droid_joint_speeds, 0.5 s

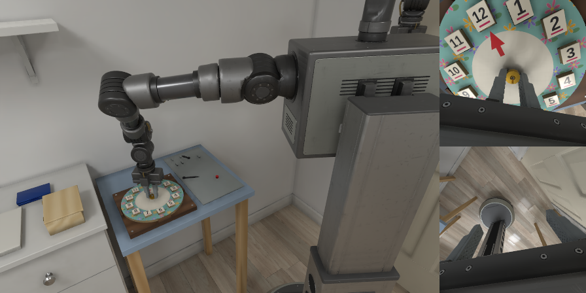R joints -31 139 43 113 -72 37 150, 454 -358 487, 0 0 -100, 0 -100 0, 110. L joints 20 89 -72 92 -38 -3 -97, 234 654 47, 0 0 -100, -14 -99 0, 22. Torso joints 914. Camera -621 376 755, 86 -1 -50, -3 -100 -4

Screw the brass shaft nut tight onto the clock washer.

[0.00, 0.00, 0.00, 0.00, 0.00, 0.00, 0.00, 0.00, -0.02, 0.00, 0.02, -0.01, 0.00, 0.00, -1.96, 1.00, 0.000]
